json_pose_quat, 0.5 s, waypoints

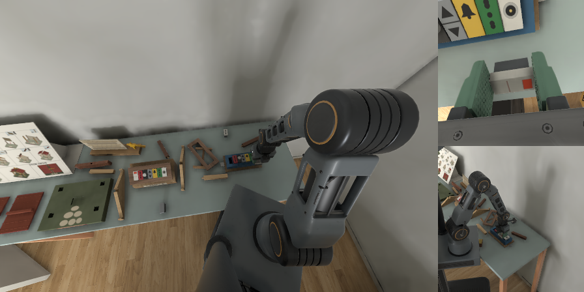R 353 132 114, -1 -1 -100, 53 -85 0, 43. Base. Head 24 61. Camera 0 193 775, 45 20 -87, 40 -92 0
{"arm": {"position": [0.353, 0.132, 0.114], "rotation": [0.002, 0.962, 0.274, -0.007], "gripper": 0.043}, "base": [0.000, 0.000, 0.000], "head": [0.411, 1.059]}

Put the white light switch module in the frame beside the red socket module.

{"arm": {"position": [0.337, 0.205, 0.113], "rotation": [-0.001, 0.838, 0.546, -0.007], "gripper": 0.033}}
